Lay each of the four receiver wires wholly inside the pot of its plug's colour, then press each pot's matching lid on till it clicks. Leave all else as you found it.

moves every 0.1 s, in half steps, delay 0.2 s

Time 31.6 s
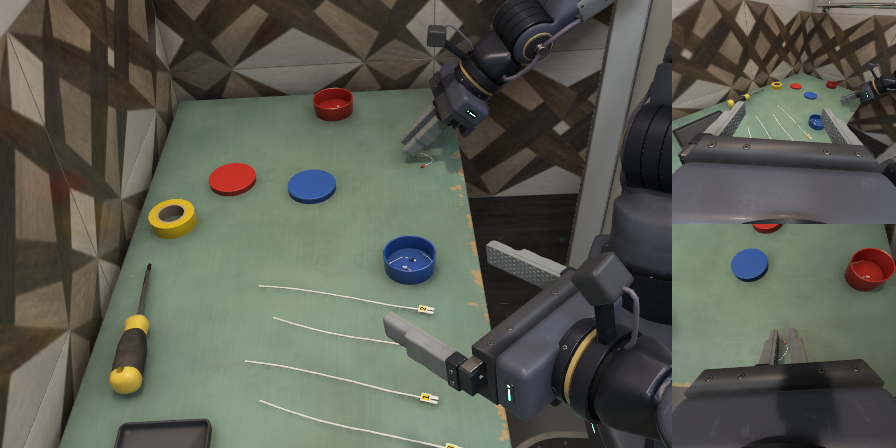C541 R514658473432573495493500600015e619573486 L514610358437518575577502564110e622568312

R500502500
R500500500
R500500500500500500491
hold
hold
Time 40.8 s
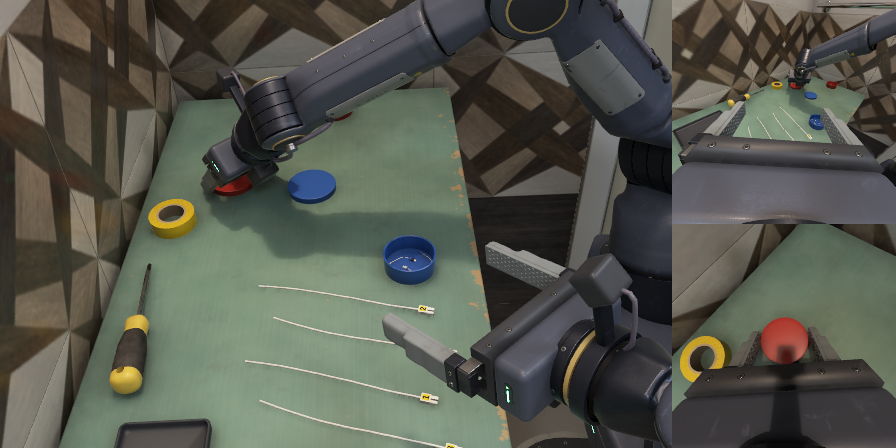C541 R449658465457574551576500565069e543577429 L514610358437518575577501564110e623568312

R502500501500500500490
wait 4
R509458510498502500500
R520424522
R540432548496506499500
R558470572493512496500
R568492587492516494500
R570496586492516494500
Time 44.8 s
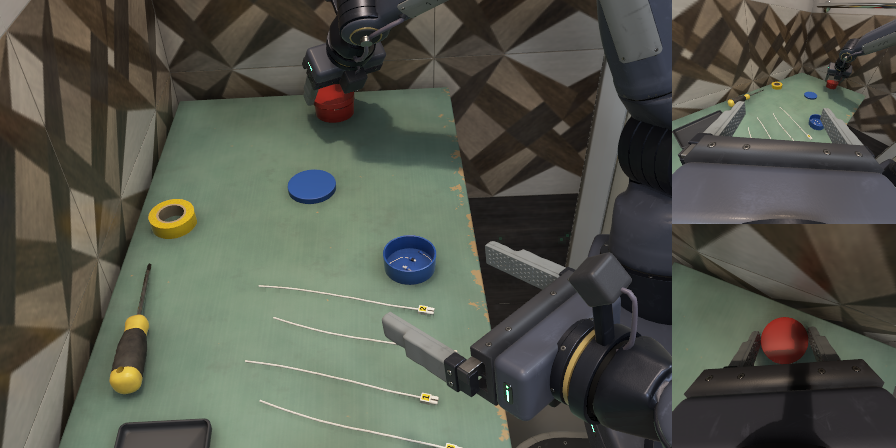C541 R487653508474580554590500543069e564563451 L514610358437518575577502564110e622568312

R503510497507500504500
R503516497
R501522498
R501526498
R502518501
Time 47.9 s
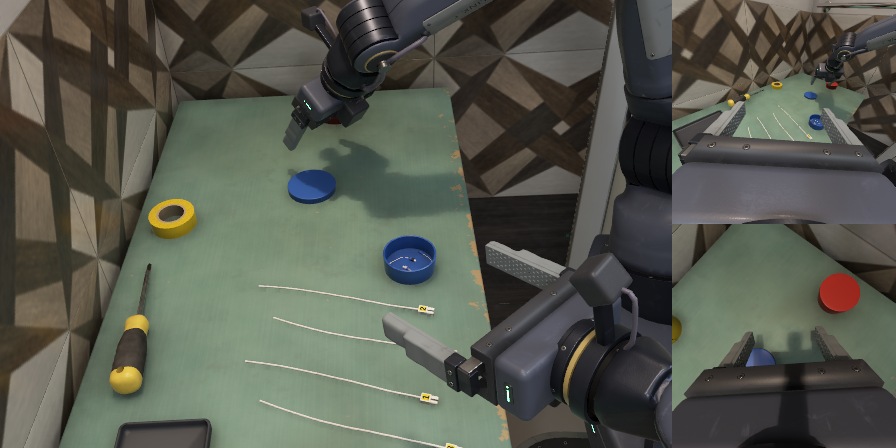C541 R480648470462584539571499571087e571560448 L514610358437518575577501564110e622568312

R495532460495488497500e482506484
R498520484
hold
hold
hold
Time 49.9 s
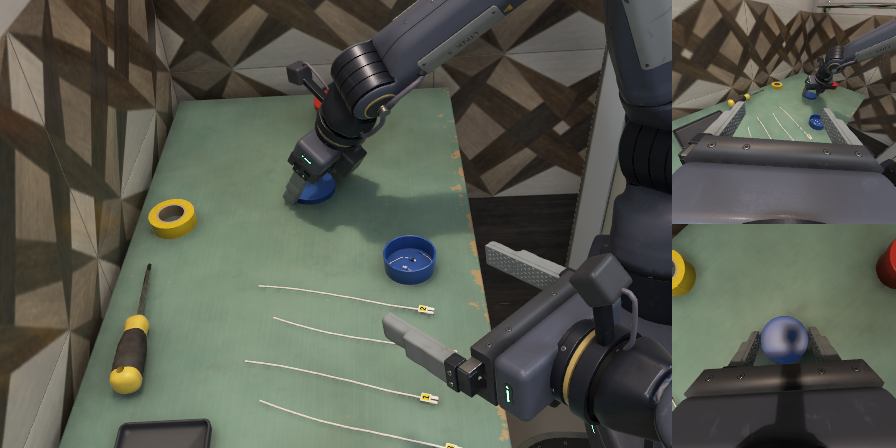C541 R478659458461587531562500579069e565562444 L514610358437518575577501564110e622568312

R500498500500500500490
hold
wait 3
R510458489
R521422475498500499500
R542432445495500495500
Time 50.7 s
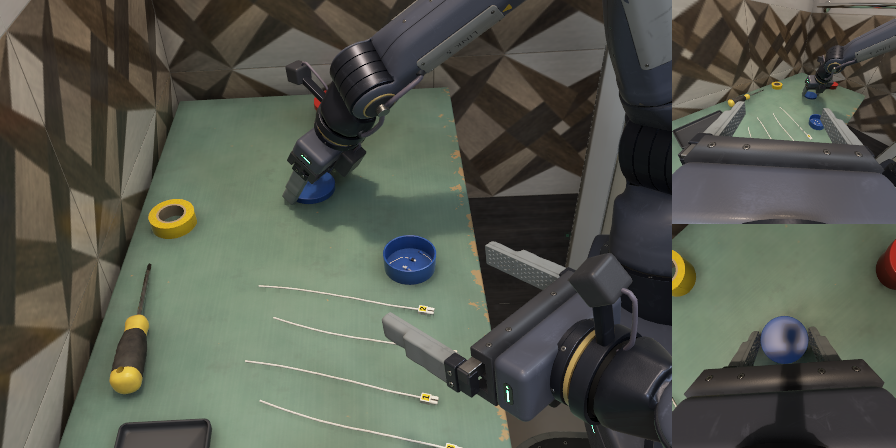C541 R478659458461587531562499579069e566562444 L514610358437518575577501564110e622568312

R557470421494500491500
R566494406494500491500
R568498406491500490500e530490487
R570500405491500490500
R570502405493500489500
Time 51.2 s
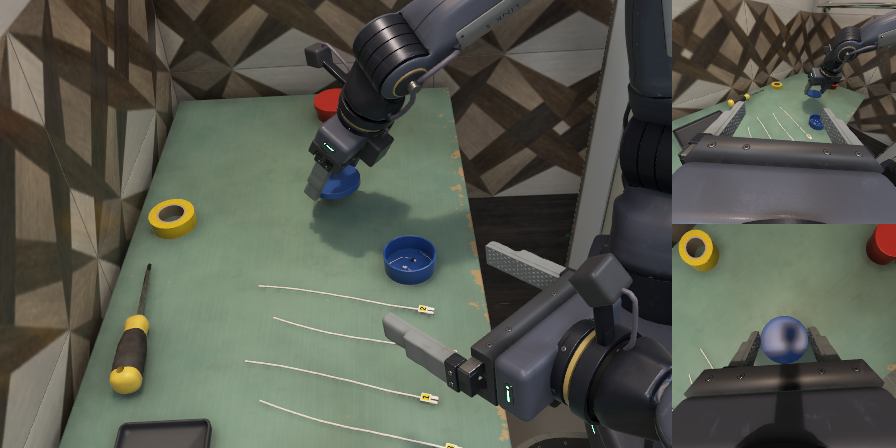C541 R489647443465589528562500579069e576559446 L514610358437518575577501564110e622568312

R565508411493500489500
R556514423494500491500
R536512452
R514504482
hold
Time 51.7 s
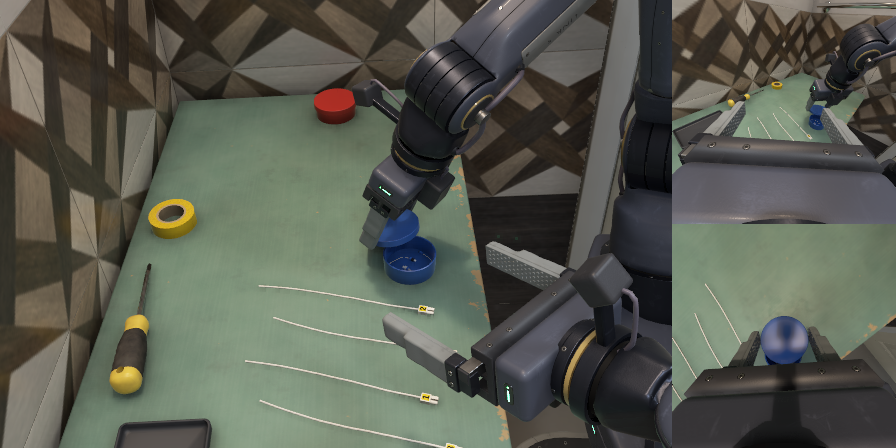C541 R507649418473594522561499579069e581557442 L514610358437518575577501564110e622568312

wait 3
R500500502
hold
R500500502
hold
hold
R502508501
R504516499
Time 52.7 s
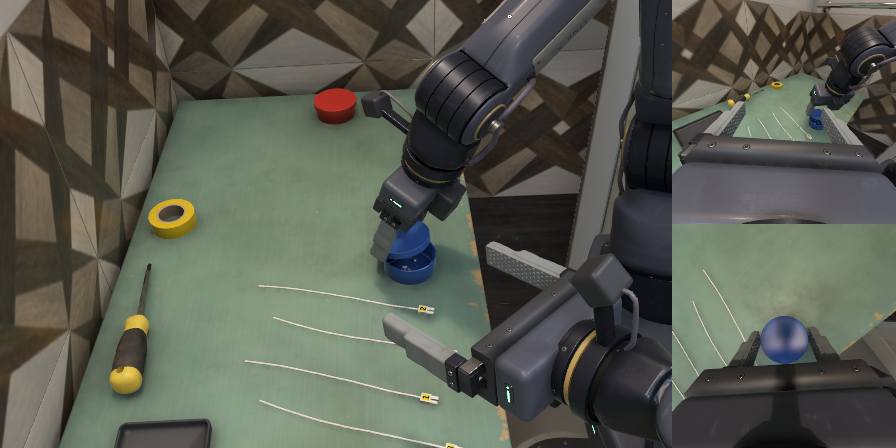C541 R507650417473594522561499579069e581557442 L514610358437518575577501564110e622568312

R507514496
R511506493
R511502493
R511502493500500502500
R509502494503500505500
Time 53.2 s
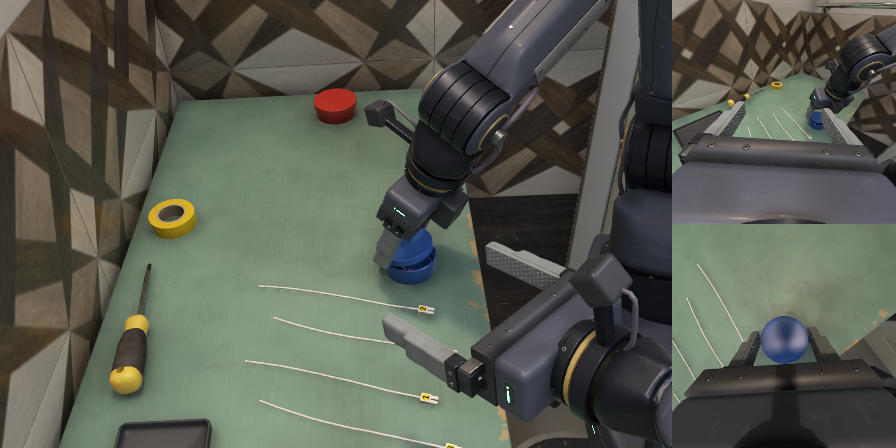C541 R509652417473594522561499579069e581557441 L514610358437518575577501564110e622568312

R507502496506500509500
R507502496509500510500
R505504497509500512500
R505504497509500512500
R504504499509500512500
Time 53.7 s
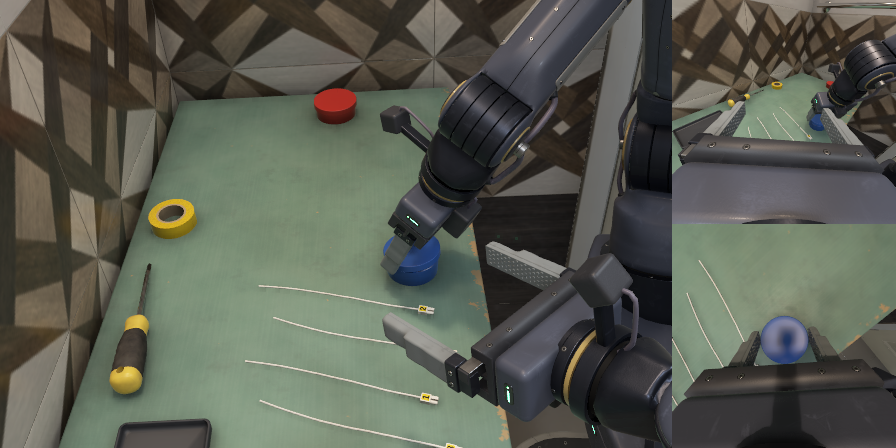C541 R511653415467591526561500579069e583557438 L514610358437518575577501564110e622568312

R502506500508500508500
R502510500
R502514501
R502520501
hold
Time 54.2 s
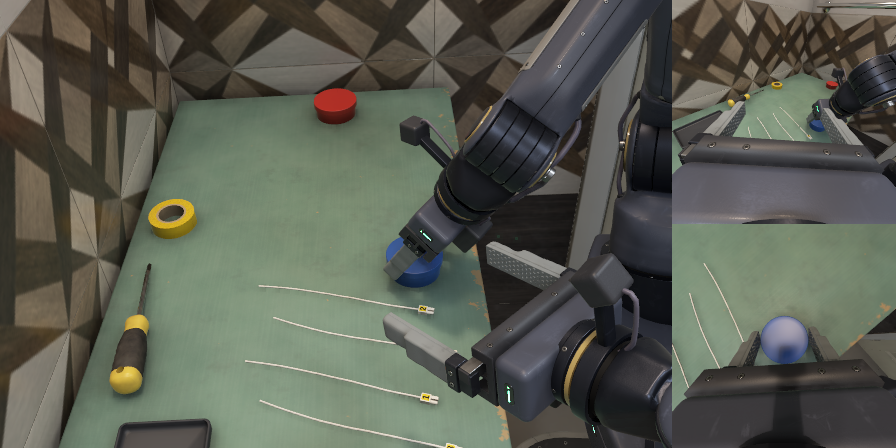C541 R511654414460586532562500579069e583557435 L514610358437518575577502564110e622568312

hold
hold
hold
hold
R500508502
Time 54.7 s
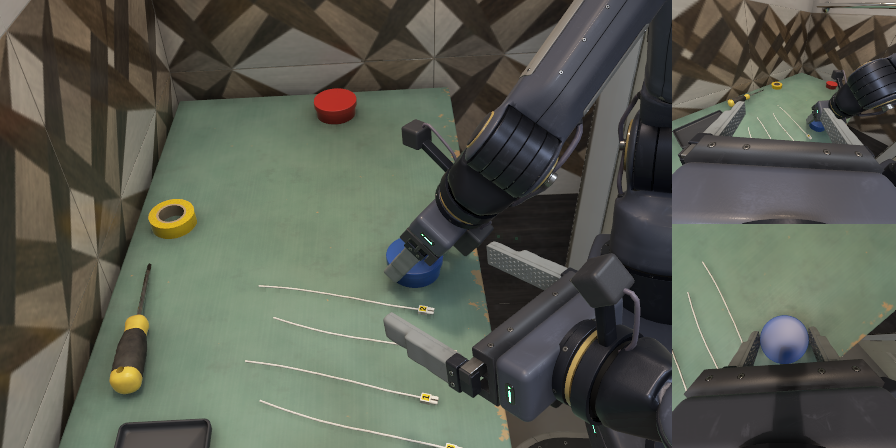C541 R511655414460586532562500579069e583557434 L514610358437518575577502564110e622568312

R500502502498500499519
hold
hold
hold
hold
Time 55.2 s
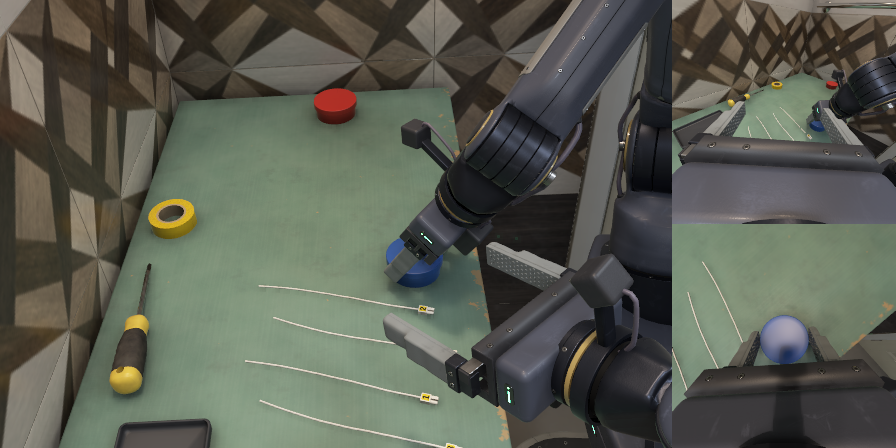C541 R511655414460586531562500579069e583557435 L514610358437518575577501564110e622568312

hold
hold
hold
R507462503
R515428505
R533416511
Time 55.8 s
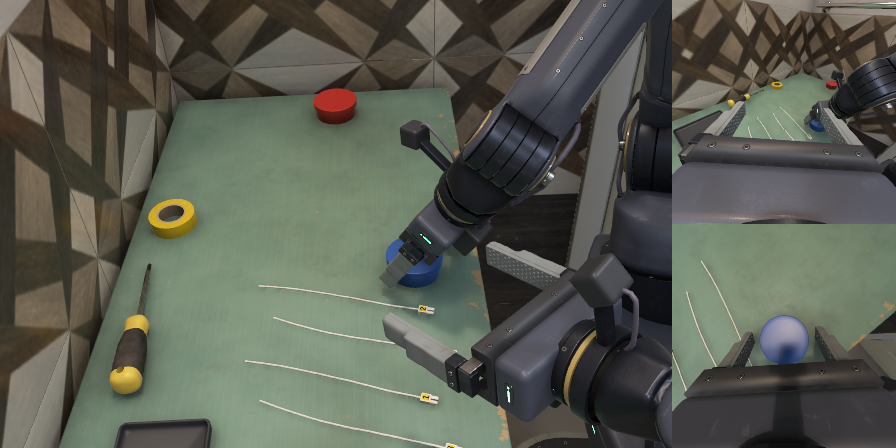C541 R511653415461587531562500579088e584557436 L514610358437518575577501564110e622568312

R547426516
R556430518
R554436518
R536460514
hold
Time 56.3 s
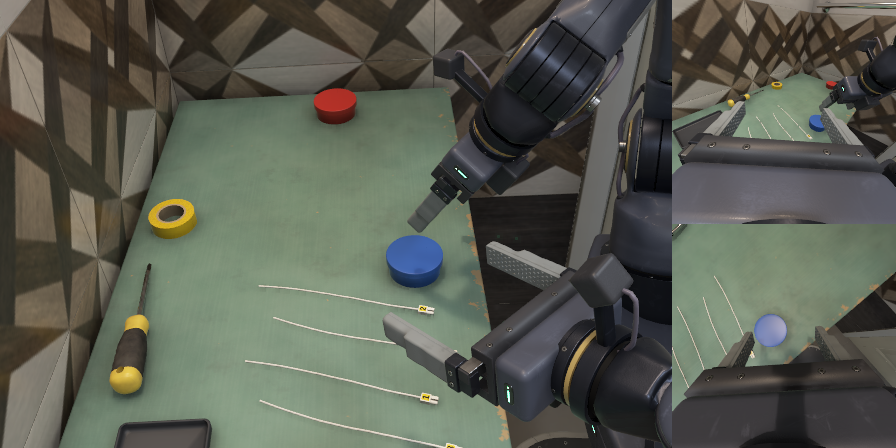C541 R523634418460587530561500579088e595557455 L514610358437518575577501564110e622568312

hold
R500500500
hold
hold
hold
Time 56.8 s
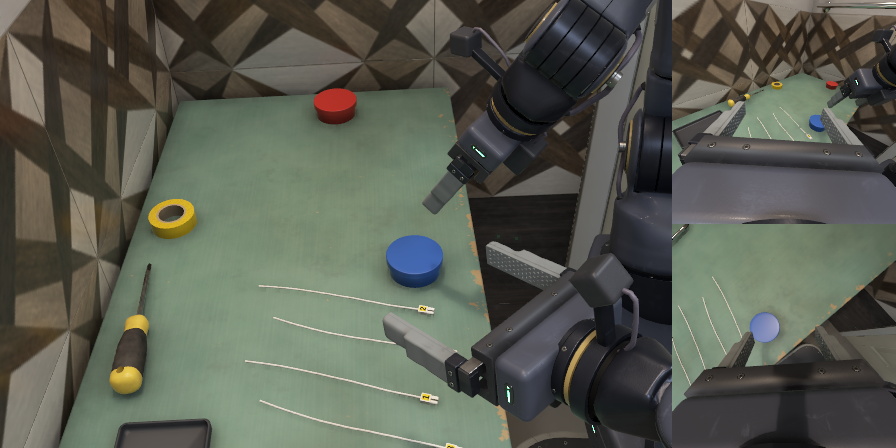C541 R524632419461587531562500579088e596557457 L514610358437518575577501564110e622568312

hold
hold
hold
hold
hold
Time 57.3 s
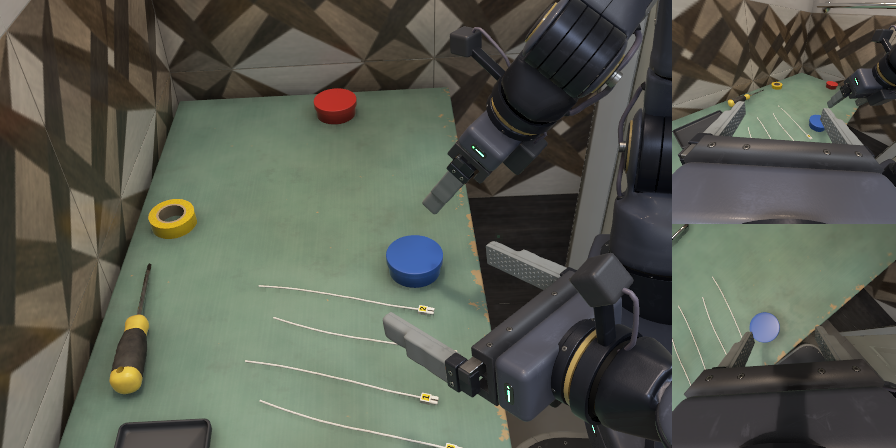C541 R524632419461587531562500579088e596557457 L514610358437518575577502564110e622568312

hold
hold
hold
hold
hold
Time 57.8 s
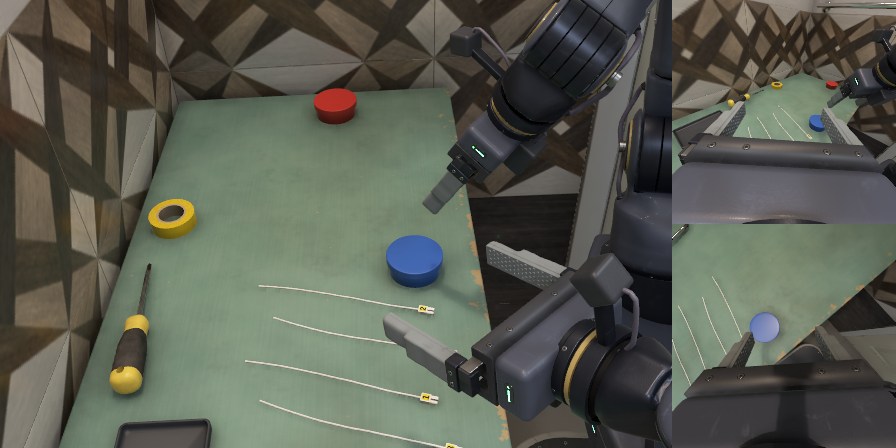C541 R524632419461587531562500579088e596557457 L514610358437518575577502564110e622568312

done
